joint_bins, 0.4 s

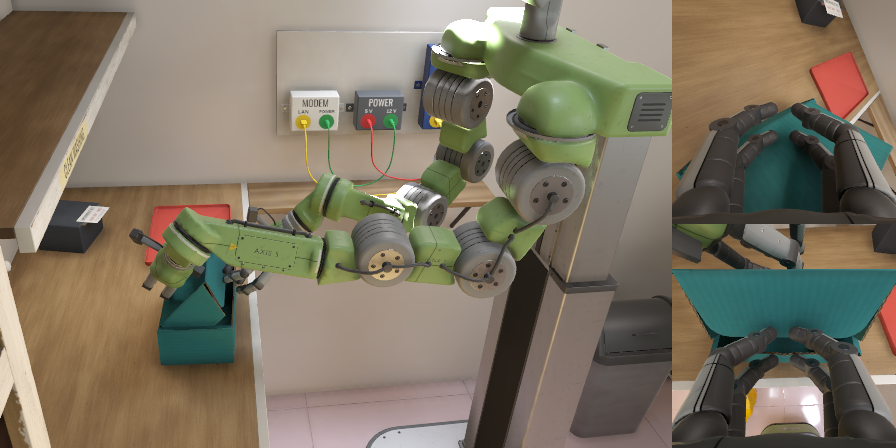R joints -35 -22 71 71 4 -97 151, 565 11 120, 72 -1 -69, -2 -100 0, 12, tips 19 -15 147, 18 13 146, -18 14 146, -18 -15 146. L joints -4 26 60 17 69 -98 100, 697 4 130, 27 -64 -72, -49 -73 47, 14, tips 18 15 147, 18 -15 147, -18 -15 146, -18 15 146. Torso joints 685. Base. Camera 577 1055 851, -17 -85 -50, -99 16 5

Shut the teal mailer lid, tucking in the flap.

127 126 127 125 131 126 131 28 128 128 128 128 129 128 128 128 128 128 128 128 128 82 150 162 122 152 104 29 128 128 128 128 128 128 128 128 128 128 128 128 128 128 128 128
